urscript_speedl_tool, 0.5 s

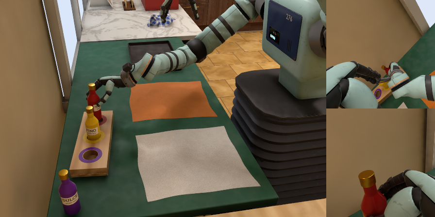R -220 495 797, -53 58 -62, -76 0 65, 34, tips 12 15 105, 18 62 105, 3 62 105. L 51 251 868, 0 100 0, 99 0 17, 81, tips 13 10 103, 18 -89 104, 3 -89 105. Base. Camera 604, 0 55 83, 100 0 0

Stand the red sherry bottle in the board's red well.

speedl(in_tool([-0.041, -0.002, 0.027, 0.00, 0.00, 0.00]), a=5) # right
rq_move(193) # right
set_thumb([0.000, 0.000, 0.000]) # right
set_index([0.000, 0.000, 0.000]) # right
set_middle([0.000, 0.000, 0.000]) # right
speedl(in_tool([0.000, 0.000, 0.000, 0.00, 0.00, 0.00]), a=5) # left
rq_move(0) # left
set_thumb([0.000, 0.000, 0.000]) # left
set_index([0.000, 0.000, 0.000]) # left
set_middle([0.000, 0.000, 0.000]) # left
set_base([0.000, 0.000, 0.000])
